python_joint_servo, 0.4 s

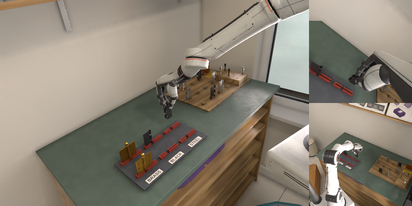R joints -36 13 112 -54 25 56, 593 330 133, 8 0 -100, 97 22 8, 0, tips 22 56 176, 34 75 178, 9 75 177, -14 60 79, -31 59 72. Torso joints 526. Base. Camera -154 782 671, 76 -39 -51, -51 -85 -11
arm.servo_j([-0.625, 0.233, 1.960, -0.937, 0.442, 0.973])
arm.gripper.move(0.000)
arm.move_thumb(0.022, 0.056, 0.176)
arm.move_index(0.034, 0.075, 0.178)
arm.move_middle(0.009, 0.075, 0.177)
arm.move_ring(-0.014, 0.060, 0.079)
arm.move_little(-0.031, 0.059, 0.072)
torso.move(0.526)
base.move(0.000, 0.000, 0.000)

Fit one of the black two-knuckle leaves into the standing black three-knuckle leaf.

arm.servo_j([-0.794, 0.297, 1.878, -1.022, 0.576, 1.106])
arm.move_thumb(0.024, 0.074, 0.169)
arm.move_index(0.032, 0.067, 0.174)
arm.move_middle(0.009, 0.068, 0.173)
arm.move_ring(-0.015, 0.060, 0.079)
